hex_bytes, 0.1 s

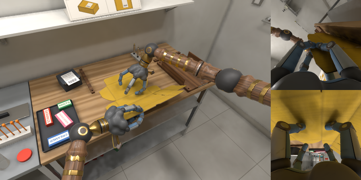R -19 715 714, -44 87 -21, -25 -34 -91, 99, tips 0 -60 179, 56 -2 178, 0 60 179, -60 0 179. L 37 608 445, 79 26 55, -22 97 -13, 3, tips 0 12 178, 12 1 176, -1 -11 178, -11 -1 178. Base. Camera 1607, 2 72 70, 100 -3 0

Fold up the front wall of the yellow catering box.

80080080080080080072080080080080080080080080080080080080078E7867E380382E73BFFF800800800800800800800800800800800800800800800
